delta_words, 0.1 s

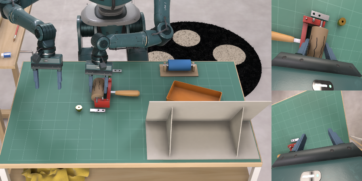R -315 1182 1262, 0 93 -37, -100 1 4, 74. L -137 1311 1377, -5 93 -37, -100 -5 2, 50. Base. Camera 1344, 1 69 72, 100 -2 0

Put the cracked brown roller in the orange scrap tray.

L right 0 close 11 B500500500
